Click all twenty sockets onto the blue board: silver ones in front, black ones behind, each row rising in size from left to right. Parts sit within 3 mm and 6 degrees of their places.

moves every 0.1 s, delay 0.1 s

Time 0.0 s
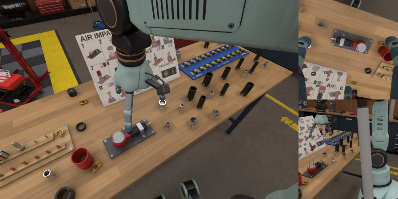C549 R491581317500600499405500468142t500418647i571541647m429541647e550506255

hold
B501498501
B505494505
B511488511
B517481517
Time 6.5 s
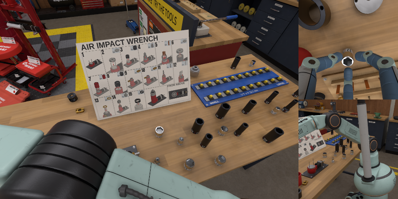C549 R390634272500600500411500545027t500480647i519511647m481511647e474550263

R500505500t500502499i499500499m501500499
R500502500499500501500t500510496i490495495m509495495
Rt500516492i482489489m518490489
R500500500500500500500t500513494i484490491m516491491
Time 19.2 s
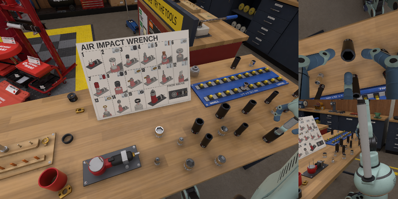C549 R626618318500600500412500548057t500464646i531518646m469518647e564512274

R499519500t500511500i490494500m510494500
R500518500t500511500i490494500m510494500
R500511500t500505498i493495497m508496497
R500504500t500503500i497498500m504498500
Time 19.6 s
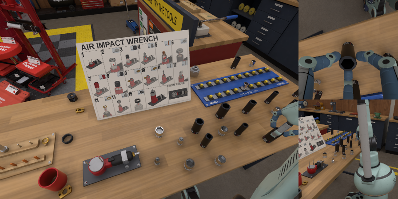C549 R626625318500600500412500548031t500476646i520512647m480512647e566513277

Rt500506498i492495497m508495497
Rt500515494i482490491m518490491
Rt500520490i476486484m524486484
Rt500514494i483490490m517490490
Rt500512494i485491491m515491491
Rt500512495i485492492m514491492
Ri486492492m514492492
Rt500512495
R500499500t500514494i484490491m516490491
R500491500t500515493i482489489m518489489
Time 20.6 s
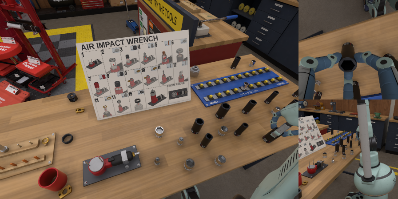C549 R626626318500600500412500548025t500478645i517510645m483510645e567513277

R499481500i481489489
R493469505500502499500t500518491i478487487m521487486
R486461512500506499500t500517492i480488488m520488488
R477464520501509500500t500519490i477487485m522487485
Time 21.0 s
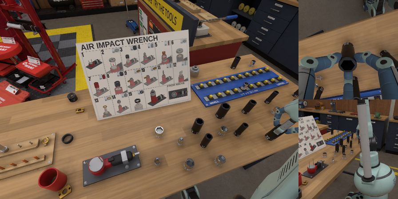C549 R625618318500600500413500549024t500479645i517510645m483509645e563512275

R469472526501511501500t500521489i475485484m525485483
R464481531500512501500t500523488i474484482m526484481
R462487533500513501500t500522488
R462491534501513501500
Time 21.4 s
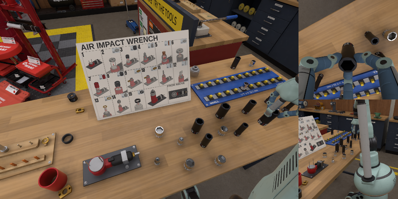C549 R613606329501600500421501562024t500479645i517510645m483509645e556510271

R462492533501512500500
R462492533500512500500
R461492534500513501500
R462493534501513501500
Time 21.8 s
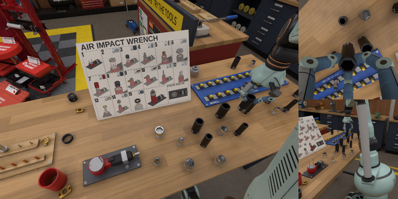C549 R596602343502600500434501575024t500479645i517510645m484509645e553510273

R462493533501512501500
R461494533501511501500
R462496533501510501500
R466502530
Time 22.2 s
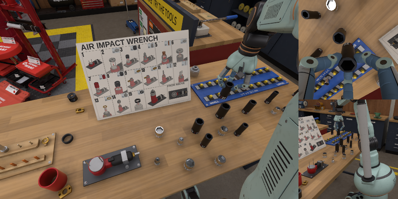C549 R579600358501600500449501586024t500479645i517510645m484509645e552513279

R472507525
R483511515
R493513506
R499508501
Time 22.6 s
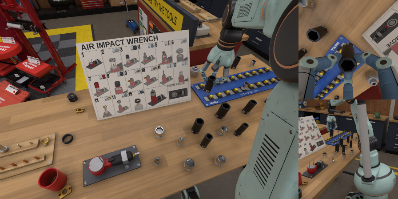C549 R567602368501600500454501589024t500479645i517510645m484509645e551516286

hold
hold
R500499500
R500499500500501500500
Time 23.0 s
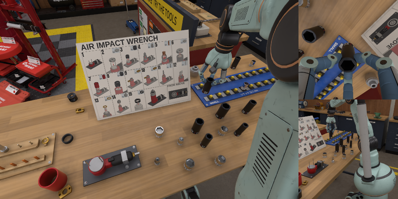C549 R567605369501600500453500589024t500479645i517510645m484509645e551516287

B500499500
B500496500
B500493500
B500490500
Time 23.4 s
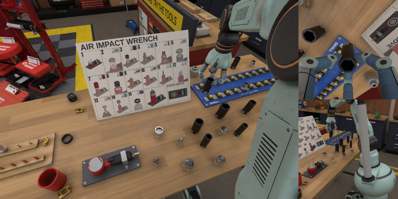C549 R567605369501600500454500589024t500479645i517510645m484509645e551516287

B500487500
B500484500
B500482500
B500480500
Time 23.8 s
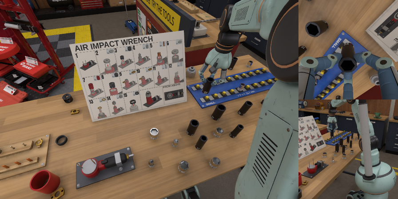C549 R567605369501600500454500589024t500479645i517510645m484509645e550516286

B500477500
B500474500
B500472500
B500471501
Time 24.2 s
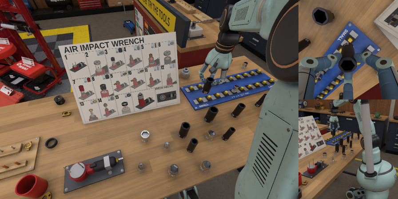C549 R567605369501600500454500589024t500479645i517510645m484509645e549516286

B500469501
B500467500
B500465500
Ri475483482 B500463500
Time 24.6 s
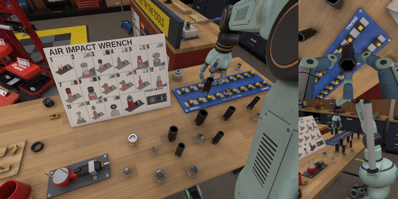C549 R567605369501600500454500589024t500479645i517510645m484509645e549516286

B500462500
B500462500
B500462500
B500461500
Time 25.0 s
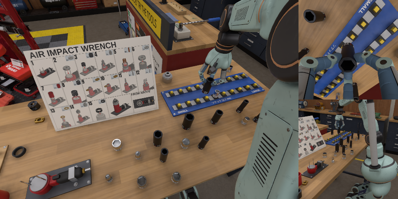C549 R567605369501600500454500589024t500479645i517510645m484509645e549516286

B500460501
B500460501
B500460500
B500460500
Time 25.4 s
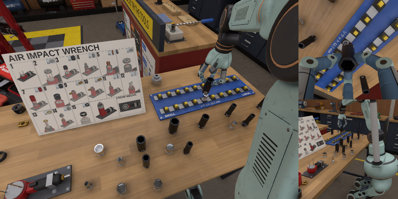C549 R567605369501600500454500589024t500479645i517510645m484509645e548516286

B500461500
B500462500
B500463500
B500464500
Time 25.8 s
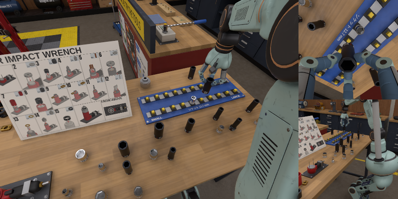C549 R567605369501600500454500589024t500479645i517510645m484509645e549516286

B500465500
B501467501
B501469501
B500470500
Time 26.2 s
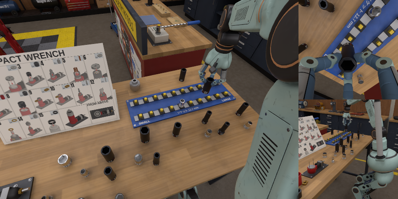C549 R567605369501600500454500589024t500479645i517510645m484509645e549516286

B500472500
B500474500
B500477500
B500480500
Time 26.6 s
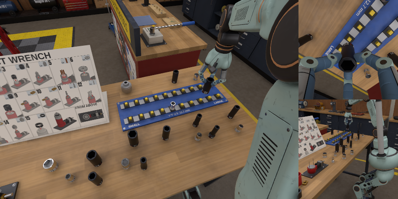C549 R567605369501600500454500589024t500479645i517510645m484509645e549516286

B500482500
B500485500
B500487500
B500490500
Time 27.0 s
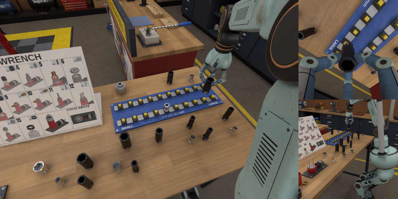C549 R567605369501600500454500589024t500479645i517510645m484509645e550516286

B500493500
B500496500
hold
hold
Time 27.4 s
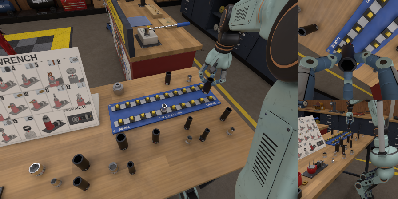C549 R567605369501600500454500589024t500479645i517510645m484509645e550516287

R492501506500501500500
R484503513500503500500
R474506523500507500500
R467509529500511500500
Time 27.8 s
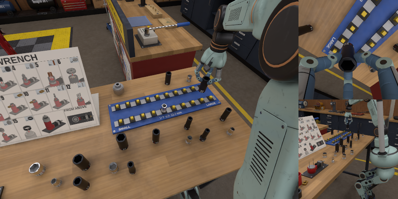C549 R562606373501600500457500590024t500479645i517510645m484509645e550518289

R466512529501512500500
R470514525501511501500
R480514516
R490513508
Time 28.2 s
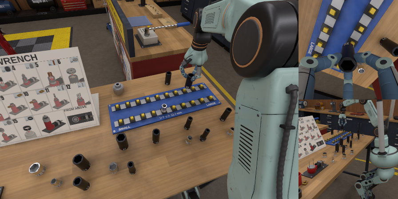C549 R549612384501600500473500596024t500479645i517510645m484509645e547524299

R497507503
hold
R500499500
hold
hold
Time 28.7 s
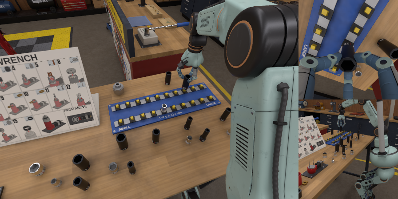C549 R547615386500600501473500596024t500479645i517510645m484509645e546526302

R500501499
R500502500499500500500
R501503501498500501500
R501503500
R501504500
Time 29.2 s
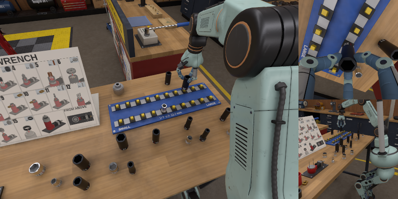C549 R548616386500600499473501596024t500479645i517510645m484509645e546527303

R500504499
R500505500
R500505500
R500505500
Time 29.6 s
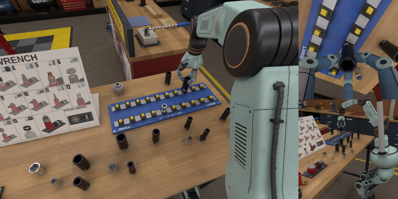C549 R548618386500600499473501596024t500479645i517510645m484509645e546528304

R500506500
R500507500
R500508500
R500509500
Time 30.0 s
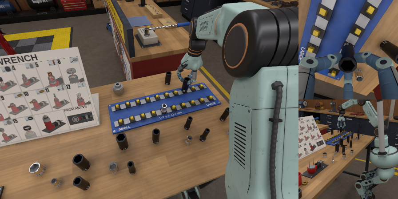C549 R548619386500600499473501596024t500479645i517509645m484509645e546528304

R500511500
R500511500
R500511499
R500500501500500500500i473485482m526485482
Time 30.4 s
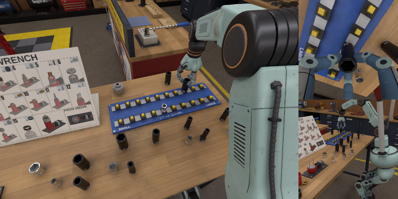C549 R548621386500600499473500596024t500479645i517509645m484509644e546529305

R500499500
hold
hold
hold
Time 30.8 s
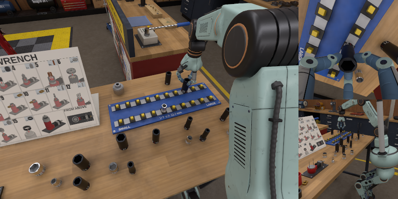C549 R548621386500600499473500596024t500479645i517510645m484509645e546528304

hold
R500499500499500500500
R500497500
hold
hold
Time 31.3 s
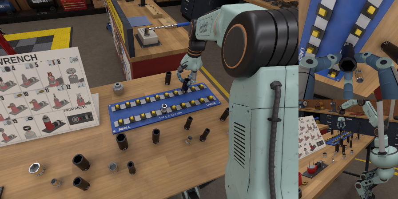C549 R548621386499600498473502596024t500479645i517510645m484510645e546529304

R500498500t500511495i486491492m514492492
R500496500501500500500t500499500i499500500m501500500
R500489500t500498500i502501500m498501500
R499482500t500496500i503502500m497502500
R496479503501494500500t500490500i510506500m489506500
